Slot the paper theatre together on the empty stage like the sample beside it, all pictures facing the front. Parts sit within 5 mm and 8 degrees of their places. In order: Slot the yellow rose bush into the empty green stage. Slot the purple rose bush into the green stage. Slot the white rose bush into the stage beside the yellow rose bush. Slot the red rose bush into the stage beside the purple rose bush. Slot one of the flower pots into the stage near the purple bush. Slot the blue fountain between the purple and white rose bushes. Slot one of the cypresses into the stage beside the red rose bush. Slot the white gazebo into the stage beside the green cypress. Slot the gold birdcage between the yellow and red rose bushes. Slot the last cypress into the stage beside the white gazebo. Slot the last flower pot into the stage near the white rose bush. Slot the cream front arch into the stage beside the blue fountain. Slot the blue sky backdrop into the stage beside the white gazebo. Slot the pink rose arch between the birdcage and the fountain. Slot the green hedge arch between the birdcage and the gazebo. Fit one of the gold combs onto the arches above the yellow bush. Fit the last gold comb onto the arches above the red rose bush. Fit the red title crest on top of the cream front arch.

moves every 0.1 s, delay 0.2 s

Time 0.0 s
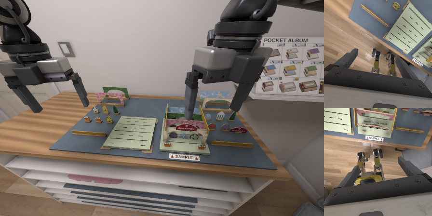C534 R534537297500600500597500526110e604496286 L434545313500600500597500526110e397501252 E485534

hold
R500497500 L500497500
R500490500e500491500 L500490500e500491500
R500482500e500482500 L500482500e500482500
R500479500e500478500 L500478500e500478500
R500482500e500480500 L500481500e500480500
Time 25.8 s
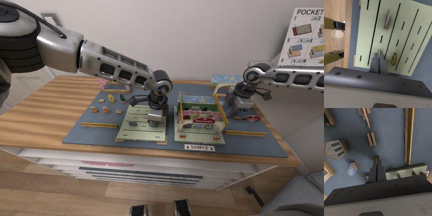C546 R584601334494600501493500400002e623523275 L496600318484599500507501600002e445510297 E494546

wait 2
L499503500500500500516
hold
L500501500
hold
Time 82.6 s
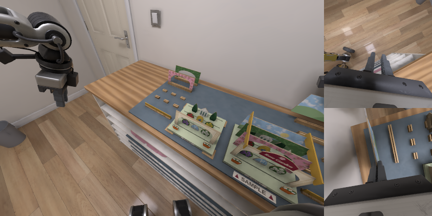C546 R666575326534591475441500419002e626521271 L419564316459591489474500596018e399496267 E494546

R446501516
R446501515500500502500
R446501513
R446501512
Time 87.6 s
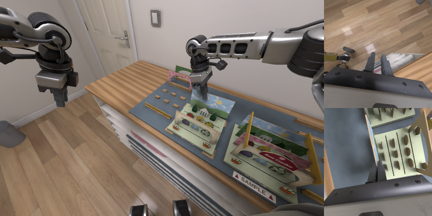C546 R556581342533591475441500420002e587518304 L419564316459591489474500596018e399496267 E494546

R500498501505500507500
R500504500503500505500
R500510500
R500508499
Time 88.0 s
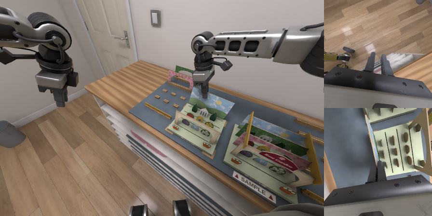C546 R556580342525595482441500420002e592517302 L419564316459591489474500596018e399496267 E494546

R500503500
hold
hold
R499500501
hold
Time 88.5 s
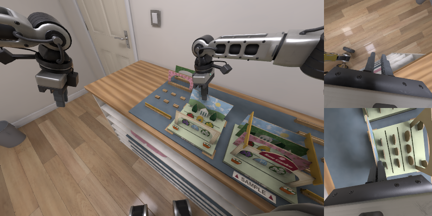C546 R556582342525595481441500420002e592518302 L419564316459591489474500596018e399496267 E494546

R500501501
R500503501
R500506500
R500508499
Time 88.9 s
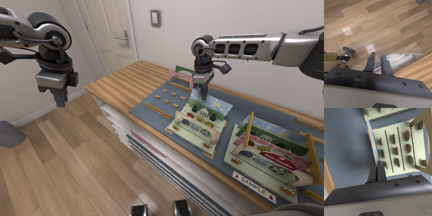C546 R556583343525595481441500420002e592519302 L419564316459591489474500596018e399496267 E494546

R502506498
R504503498
R503504498
R501506500499500499500
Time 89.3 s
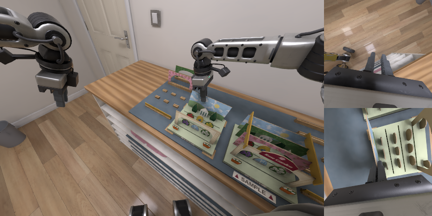C546 R556585342525595482441500419002e592520302 L419564316459591489474500596018e399496267 E494546

R498506501498500497500
R497506502498500496500
R498507502498500497500
R500507501
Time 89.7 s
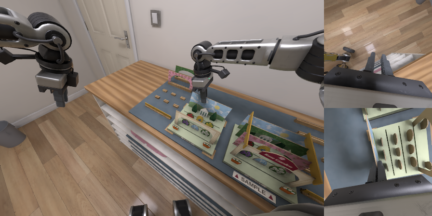C546 R556587342527594480441500419002e591521303 L419564316459591489474500596018e399496267 E494546

hold
hold
R500505500500500500516
hold
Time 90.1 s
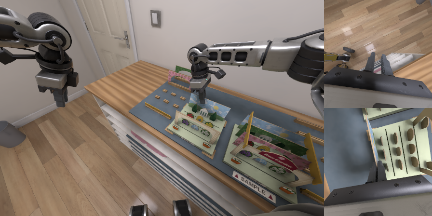C546 R556588343529593478441500419002e589522304 L419564316459591489474500596018e399496267 E494546

hold
hold
R500498500
R500494500501499500500
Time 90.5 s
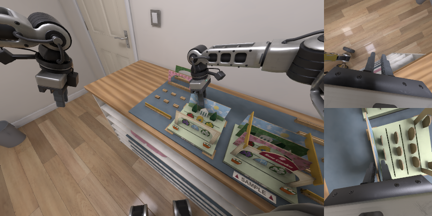C546 R556590343529593478441500419018e588522304 L419564316459591489474500596018e399496267 E494546

R501488500501497501500
R503479499501493502500
R505472497500489503500
R508470495501486504500
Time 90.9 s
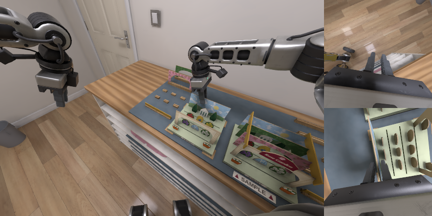C546 R556586343529594480443500417018e589521304 L419564316459591489474500596018e399496267 E494546

R511472492501485505500
R514476489501484505500
R516480487501484504500e525489481
R519484486501484504500
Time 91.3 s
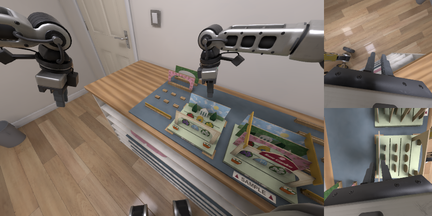C546 R560573340526596488462498407018e597515299 L419564316459591489474500596018e399496267 E494546

R520487485501484505500
R522490484501484505500
R523492482501484504500
R524494481501486504500
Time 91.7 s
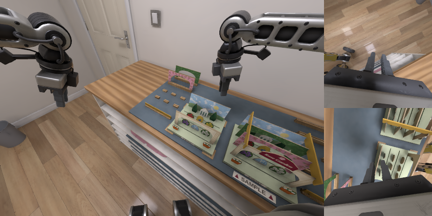C546 R569566332521598497489499401018e612513287 L419564316459591489474500596018e399496267 E494546

R523496482500488503500
R518499486500491502500
R511500490500495501500
R505500495
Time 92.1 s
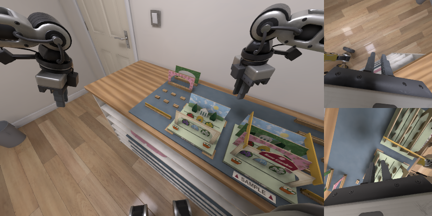C546 R578565326516599501507500400018e620515277 L419564316459591489474500596018e399496267 E494546

hold
hold
R500500500 B500500499
B500500495
B500500486
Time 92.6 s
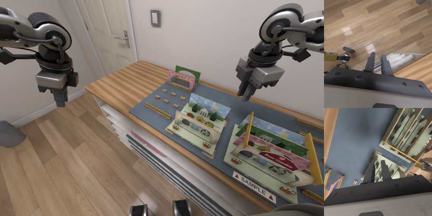C546 R580565324516599502509500400018e623517273 L419564316459591489474500596018e399496267 E494546

B500500475
R501500500 L501500501 B500500464
B500500455
R501500500 B500500447
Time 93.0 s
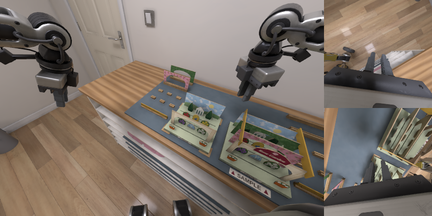C546 R580565324516599501509500400018e623517275 L419564316459591489474500596018e398496265 E494546

R501500499 L501500500 B500500439
B500500433
B500500428
B500500424
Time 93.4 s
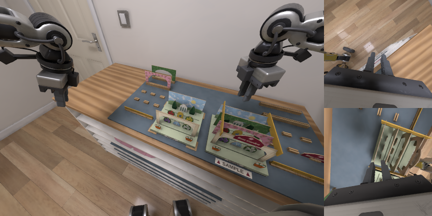C546 R580564323516599501509500400018e622517276 L420564316459591489474500596018e398496264 E494546

B500500421
B500500420
B500500421
B500500423
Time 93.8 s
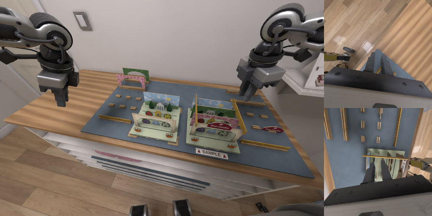C546 R580564323516599502509500400018e624517273 L420564316459591489474500596018e399496267 E494546

L500500500 B500500426
B500500430
B500500436
B500500443
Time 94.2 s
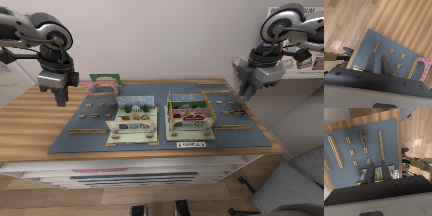C546 R580565323516599502509500400018e622517276 L420564316459591489474500596018e398496264 E494546

B500500451
B500500460
L499500500 B500500470
R499500501 L499500499 B500500480
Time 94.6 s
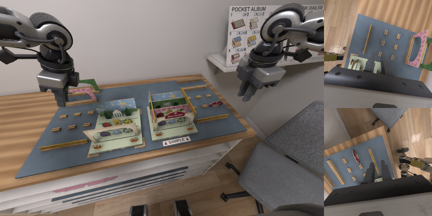C546 R580565323516599502509500400018e624517273 L420564316459591489474500596018e399496267 E494546

B500500491
L499500499
R499500500
hold
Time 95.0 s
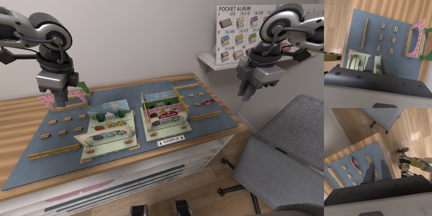C546 R580565324516599501509500400018e623517273 L420564316459591489474500596018e399496267 E494546

hold
L496500504
L491500510
L483500519
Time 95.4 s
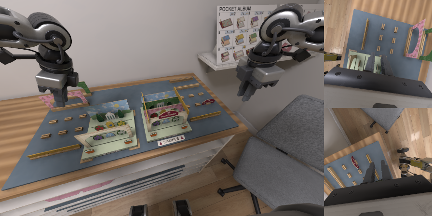C546 R580565324516599501509500400018e623517273 L419564316459591489474500597018e399496267 E494546

L475500528e499514509
L469501534
L466503537
L466504539
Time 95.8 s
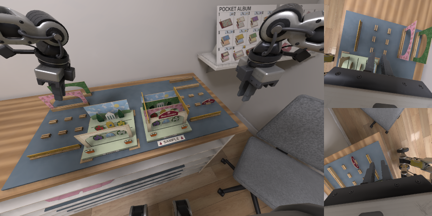C546 R580565324516599501509500400018e623517274 L411564326460591489474500596018e399499269 E494546

L465505539
L466508538
L468513536e519527526
L474521530501500501500
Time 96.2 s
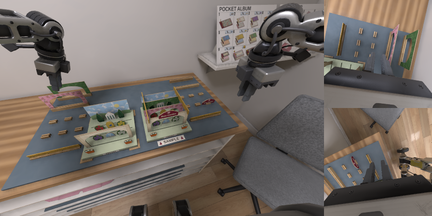C546 R580564324516599502509500400018e623517273 L396566342460591488473501596018e403505277 E494546

L481527521
L490524512
L497517505
L500509502
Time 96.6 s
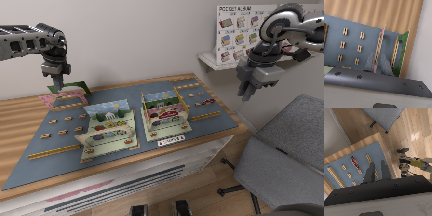C546 R580565324516599501509500400018e623517273 L385576353459591488473500596018e413519288 E494546

L500503500500500500500
L500500500
hold
hold
L500504500
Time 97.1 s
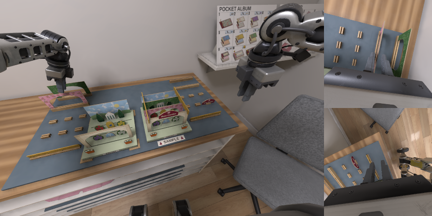C546 R580565324516599501509500400018e623517273 L385579354459591489473500596018e413520289 E494546

L501509500
L501517500
L500522500
L500521500
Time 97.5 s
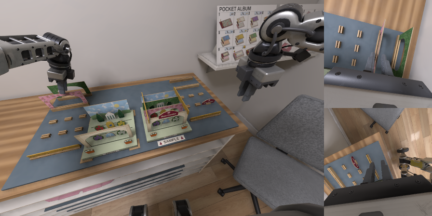C546 R580565324516599501509500400018e623517273 L385582354459591489473500596018e413522289 E494546

L500514501
L500507501
hold
hold
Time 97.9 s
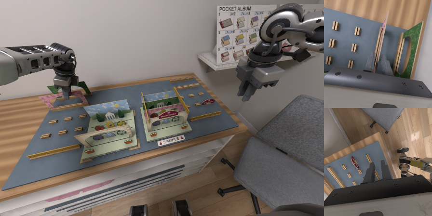C546 R580565324516599501509500400018e623517273 L385589354459591489473500596018e414525290 E494546

L500500499500500500482
hold
hold
hold
L500499500
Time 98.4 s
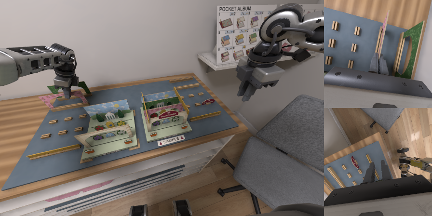C546 R580565324516599501509500400018e623517273 L385589354459591489473500596002e413525289 E494546

L500494500
L500486500
L500473500
L501461500
L504453496
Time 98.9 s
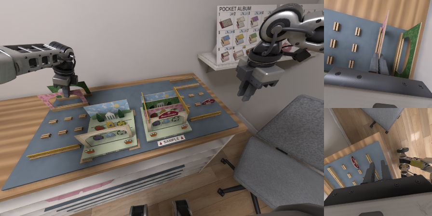C546 R580565324516599501509500400018e623517273 L385586354459591489473500596002e413524289 E494546

L508451491
L514461482
L521475474
L519488476
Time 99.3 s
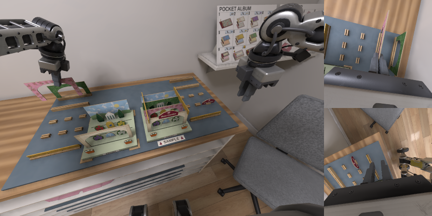C546 R580565324516599501509500400018e623517273 L387567352459591489473500596002e411514286 E494546

L513496484
L507500493
hold
hold
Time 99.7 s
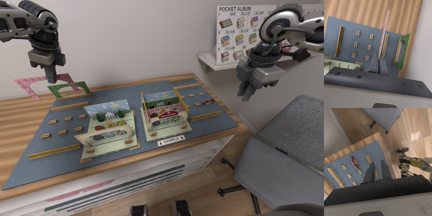C546 R580565324516599501509500400018e623517274 L395560343459591489473500596002e404506278 E494546

hold
hold
B500500494
B500500481
B500500467
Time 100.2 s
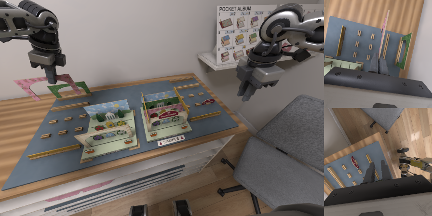C546 R580565324516599501509500400018e623517273 L395560343459591489473500596002e404506278 E494546

B500500454
R501500499 L501500501 B500500443
R501500499 L501500501 B500500435
B500500430
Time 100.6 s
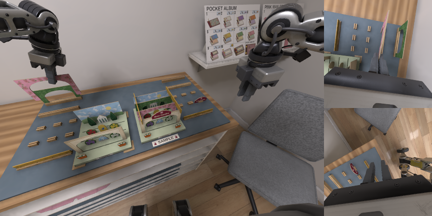C546 R580565324516599501509500400018e623517273 L395560343459591489473500596002e404506278 E494546

R501500500 L501500500 B500500427
B500500427
B500500431
B500500438
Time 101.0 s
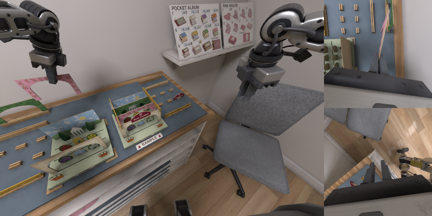C546 R580565323516599501509500400018e624517273 L396560343459591488473500596002e404506278 E494546

B500500448
R499500500 B500500459
L499500499 B500500472
B500500487
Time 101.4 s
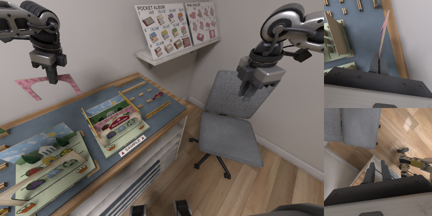C546 R580565323516599502509500400018e624517272 L396560343459591488473500596002e405506280 E494546

R498500501 L498500499
hold
hold
hold
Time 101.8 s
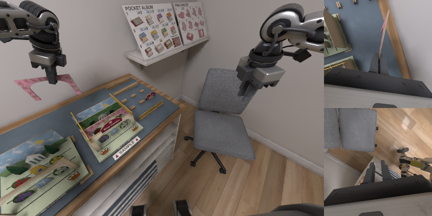C546 R580565324516599501509500400018e623517274 L395560343459591489473500596002e404506278 E494546

L503495498
L508491494501499499500
L519489485502496497500
L529490475501495496500
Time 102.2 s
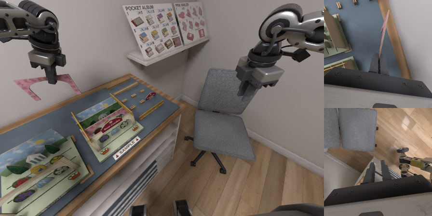C546 R580565324516599501509500400018e623517274 L396560342459591489473500596002e404506278 E494546

L534492466502493496500
L535495460502491495500
L532497456502490494500
L527499452501490494500e482498474
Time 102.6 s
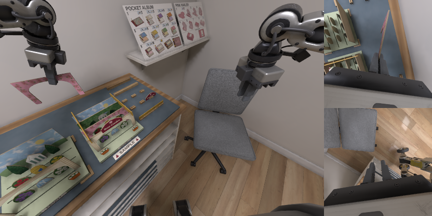C546 R580565324516599501509500400018e623517274 L409555330465593489465498594002e397502269 E494546

L521501449501489495500e481500472
L514502447500488496500e480504470
L506504446499488498500e480509469
L499508445497489500500e480513468
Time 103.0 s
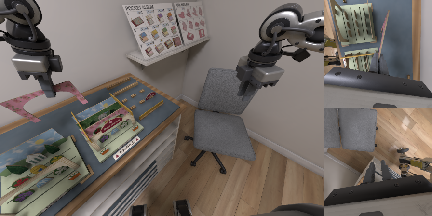C546 R580565324516599501509500400018e623517274 L419555309474596487451498587002e389502257 E494546

L493513447497489501500e481518467
L489519450497489502500e482523467
L486529456496490503500
L486537465496492503500
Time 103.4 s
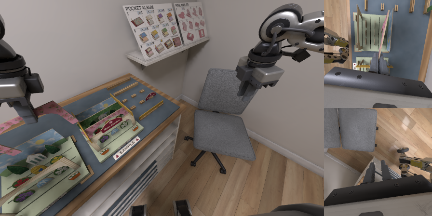C546 R580565324516599501509500400018e623517274 L419558289476595482439500579002e382507246 E494546

L490541477497493503500
L495540488498495503500
L498531495
L500519499500499500500
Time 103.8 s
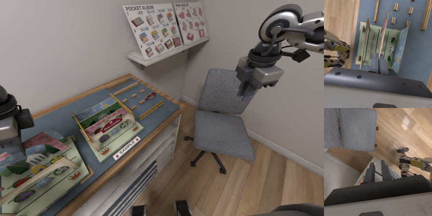C546 R580565324516599501509500400018e623517274 L413573274475593474429501571002e377519236 E494546

L500509500
hold
hold
hold
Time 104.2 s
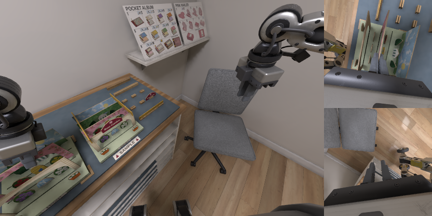C546 R580565324516599501509500400018e623517274 L413583273475593473427500569002e377521236 E494546

L501501500
L501503500
L501506500
L500507500
L498506499
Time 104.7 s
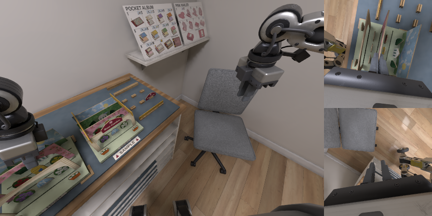C546 R580565324516599501509500400018e623517274 L413584273475593473427500569002e377521237 E494546

L497504498
L498504498
L500506499500500501500
L501507501498500503500
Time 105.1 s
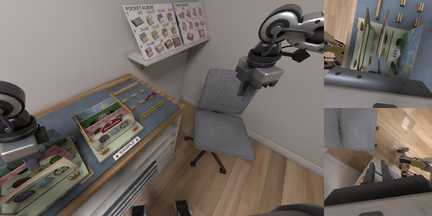C546 R580565324516599501509500400018e623517274 L412586272475593473427500569002e377522236 E494546

L502507503496500503500
L502506502
L500506500
hold
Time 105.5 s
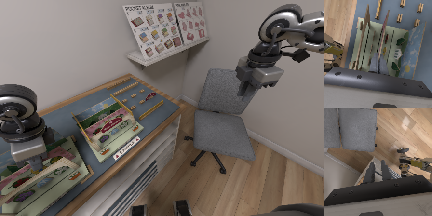C546 R580565324516599501509500400018e623517273 L413588273471590469427500569002e378520242 E494546

L499505500500500500500
hold
hold
L500505500500500500516
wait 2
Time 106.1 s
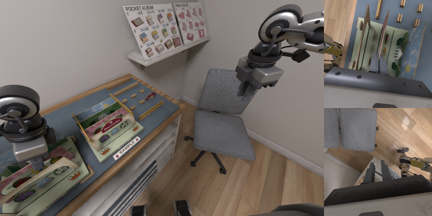C546 R580565324516599502509500400018e623517274 L413589273471591469427500569002e378521242 E494546

hold
L500498499
L500493500
L500486500
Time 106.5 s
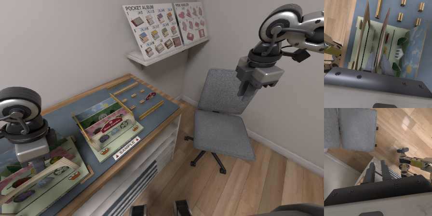C546 R580565324516599501509500400018e623517274 L413590273471591469427500569018e378521242 E494546

L499473500
L496466503
L482476514
L465491526
